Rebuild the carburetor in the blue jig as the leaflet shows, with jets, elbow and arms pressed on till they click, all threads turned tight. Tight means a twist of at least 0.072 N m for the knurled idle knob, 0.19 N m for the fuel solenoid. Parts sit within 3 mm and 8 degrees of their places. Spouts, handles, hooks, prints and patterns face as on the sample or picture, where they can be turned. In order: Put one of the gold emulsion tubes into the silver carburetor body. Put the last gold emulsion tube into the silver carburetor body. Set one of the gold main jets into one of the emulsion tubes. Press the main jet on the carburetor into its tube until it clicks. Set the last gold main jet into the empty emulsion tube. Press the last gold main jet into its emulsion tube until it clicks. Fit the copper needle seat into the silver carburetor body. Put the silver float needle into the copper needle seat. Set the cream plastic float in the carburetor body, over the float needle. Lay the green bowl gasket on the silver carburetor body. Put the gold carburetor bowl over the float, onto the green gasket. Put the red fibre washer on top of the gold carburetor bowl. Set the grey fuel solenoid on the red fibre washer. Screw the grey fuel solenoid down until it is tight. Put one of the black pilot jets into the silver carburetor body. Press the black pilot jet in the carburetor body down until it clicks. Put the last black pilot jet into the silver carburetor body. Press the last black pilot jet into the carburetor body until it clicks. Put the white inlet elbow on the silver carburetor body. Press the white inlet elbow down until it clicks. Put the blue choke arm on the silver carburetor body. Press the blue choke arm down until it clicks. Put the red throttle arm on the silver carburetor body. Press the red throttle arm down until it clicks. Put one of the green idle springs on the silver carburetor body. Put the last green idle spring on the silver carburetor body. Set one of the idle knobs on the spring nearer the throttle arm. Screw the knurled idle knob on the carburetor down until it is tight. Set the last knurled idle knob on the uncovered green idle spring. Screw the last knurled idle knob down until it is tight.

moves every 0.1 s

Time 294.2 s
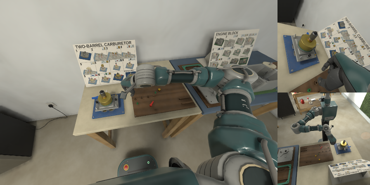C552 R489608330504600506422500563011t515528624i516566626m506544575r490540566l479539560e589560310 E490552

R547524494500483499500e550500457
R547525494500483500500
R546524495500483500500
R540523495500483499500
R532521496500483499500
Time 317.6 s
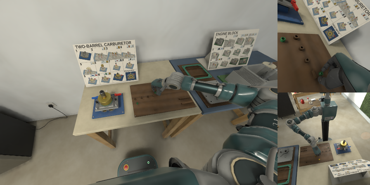C552 R531633354507600506435500576007t515531625i515563626m507544569r490539562l478540555e610564289 E490552

Rm500499503r500501503
Rm500500502r500500502l500500502
Rm500500502r500500502
Rr500500501
hold
Rl500499501
hold
Rm499501501
Rl501500501
Rt500507499i501495500
R498500499
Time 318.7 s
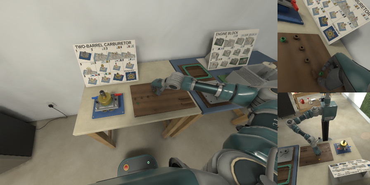C552 R531633354507600506435500576010t515529625i515565625m506544574r490540566l479539559e610564289 E490552

R497500499t500506500
Rt500504500i500495500
R499499499t500503500
Rt500504500i500495500
Rt500503499i500497499m500500499
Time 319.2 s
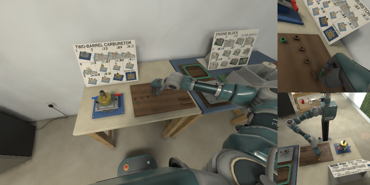C552 R530633354507600506435500576001t515535625i516559626m506544575r490540566l479540560e610564289 E490552

Rt501506498i501495498m500500497r500501498l500500498
Rr500500497
R498496498t501508498i501493498m500500497r500500497l500500497
R496490497m500500497r500500497
R489485494500503500500m500500497r500500497l501500498
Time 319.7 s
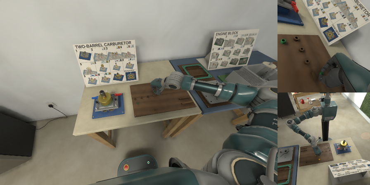C552 R529631354507600506435500576000t515536624i516558625m506544571r490540562l479540557e610563289 E490552

R479483489500507500500m500500497l500501498
R467482483500511500500
R457482478500516500500m500500497r500501499l500501498e478503527
R452483475501518501500
R451484474501519500500
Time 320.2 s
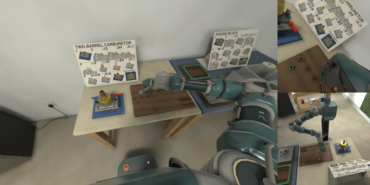C552 R514623346508600505451500587000t515536624i516558626m506545567r490540560l478541554e600565300 E490552

R452486473500519500500t501507498r500501499
R452485474500519500500
R452485474500519500500e435506536
R451485474500519500500e429501532
R451485474500519500500e426490527
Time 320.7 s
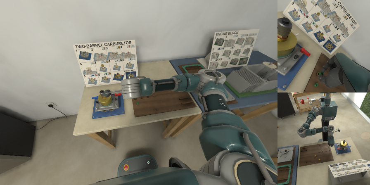C552 R487614331508600503487499599000t515536624i516558626m506545566r490542559l479541553e568570319 E490552

R451486473500519499500e422478521
R456491475501519499500e427473513
R463499479501519500500e439479505
R475506486500517500500e455484500
R487510493500514500500e474492499
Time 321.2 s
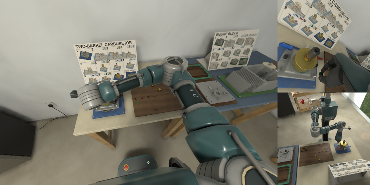C552 R467611320510599501521497598000t515536624i516558626m506545566r490542559l479541553e534559325 E490552

R495509498500510500500e486494499
R499506499e496495500
R501502499e499493500
hold
R500500499
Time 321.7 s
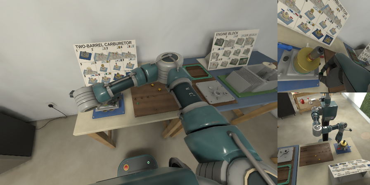C552 R466614320510599500530497595000t515536624i516558626m506545566r490542559l479541553e530556325 E490552

hold
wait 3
R501501499
R502502498e500493500
R501503499e499490500
R500502499e500489501
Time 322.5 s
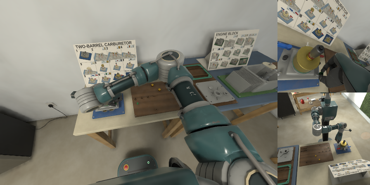C552 R467616320510599500529497596000t515536624i516558626m506545566r490542559l479541553e530554325 E490552

R500502499e500493501
R501501499
R500501499e500491500
R500502499e499487500
R499502499e496489499
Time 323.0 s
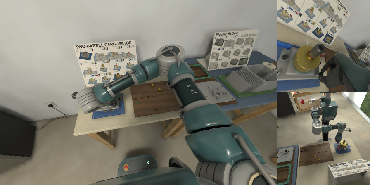C552 R467617320510599500529497596000t515536624i516558626m506545566r490542559l479541553e529550325 E490552

R499503499e497491499
R499503499e497493499
R499503499e497494499
R499503499e499497500
R499504499e499501500
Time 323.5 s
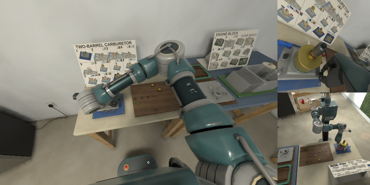C552 R467618320510599500530497596000t515536624i516558626m506545566r490542559l479541553e528546325 E490552

R500505499
R500504499
R499502499
hold
hold
hold
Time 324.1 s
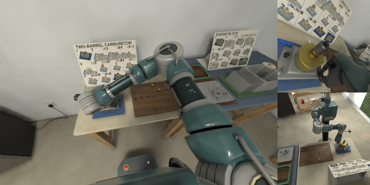C552 R467620320510599499530497596000t515536624i516558626m506545566r490542559l479541553e527547325 E490552

Rt501503499i501497499
R500500499t500501500i500499500
Rt500499500i500501500
Rt500498500i499502500
R499500499t500498500i499502500
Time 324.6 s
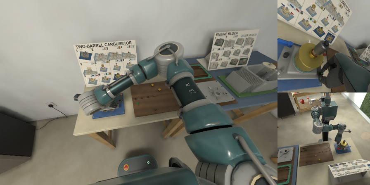C552 R467620320510599499529497596003t515534625i516560626m506544566r490542559l479541553e528547325 E490552

Rt500497500i499503500
Rt500495500i499504500m500500502r500500502l500500502
Rr500500503
Ri500502500m500500502r500500504
Rm500500502l500500502
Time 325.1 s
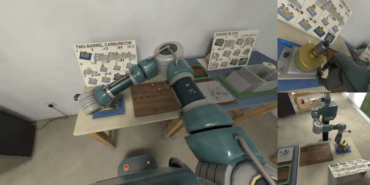C552 R467620320510599499530497596010t514529625i515564626m506545568r490541563l478541555e527547325 E490552

Rm500500502
Rm500500502r500500502l500500502
Rm500500502
Rm500500502
Rm500500502r500499501l500499501
Rm500500502
R500497499
R500493499m500500502l501499501
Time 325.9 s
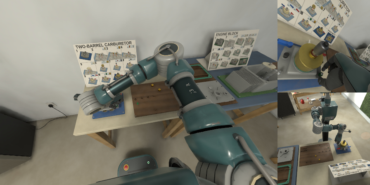C552 R467619320510599499530497596010t514529625i515564626m506544573r490541566l478540558e528547325 E490552

R505490501r500500501
R514488504m500499501
R526493508499501499500
R536502512499501498500e536493502
R542510514499501498500e536485499
